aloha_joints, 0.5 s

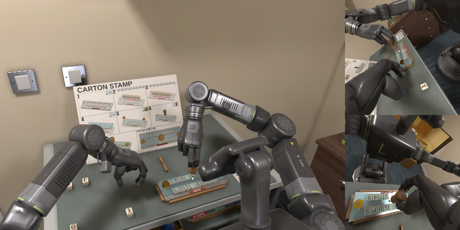R joints 129 17 -79 74 144 -105 -74, 448 -17 132, -1 -1 -100, -86 52 1, 28, tips 15 25 124, 24 68 125, 6 68 125, -10 42 56, -22 42 51. L joints 146 62 -98 107 137 -79 -36, 437 202 110, 0 0 -100, -8 100 0, 33, tips 15 -23 124, 24 -71 126, 7 -71 126, -10 -41 65, -21 -39 59. Torso joints 95. Base. Camera -158 330 723, 78 -34 -52, -38 -93 4
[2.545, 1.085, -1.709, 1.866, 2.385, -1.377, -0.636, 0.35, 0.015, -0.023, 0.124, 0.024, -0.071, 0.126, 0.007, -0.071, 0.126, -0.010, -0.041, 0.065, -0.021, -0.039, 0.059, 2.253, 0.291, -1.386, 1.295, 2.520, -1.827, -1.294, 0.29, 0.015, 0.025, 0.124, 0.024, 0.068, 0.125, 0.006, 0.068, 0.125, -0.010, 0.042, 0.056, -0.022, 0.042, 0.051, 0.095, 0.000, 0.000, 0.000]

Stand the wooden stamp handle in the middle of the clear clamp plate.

[2.545, 1.085, -1.709, 1.866, 2.385, -1.377, -0.636, 0.35, 0.015, -0.023, 0.124, 0.024, -0.071, 0.126, 0.007, -0.071, 0.126, -0.010, -0.041, 0.065, -0.021, -0.039, 0.059, 2.236, 0.297, -1.394, 1.317, 2.501, -1.823, -1.292, 0.13, 0.017, 0.044, 0.119, 0.023, 0.058, 0.123, 0.006, 0.060, 0.122, -0.011, 0.042, 0.056, -0.021, 0.041, 0.051, 0.095, 0.000, 0.000, 0.000]
